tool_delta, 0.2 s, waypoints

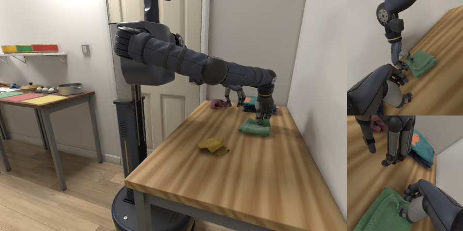R 408 332 881, -10 98 -19, 47 21 86, 24, tips 15 27 124, 21 67 125, 4 66 125, -13 67 121, -27 69 109. L 316 279 983, 11 99 -9, -79 14 60, 28, tips 15 -25 124, 21 -68 125, 4 -68 125, -12 -69 121, -28 -71 109. Base. Camera 1172, -1 32 95, 100 2 0

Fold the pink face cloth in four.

R500504500493500500505t500497500i500503500m500503500r500503500l500503500 L500500500t500500500i500500500m500500500r500500500l500500500 B500500500
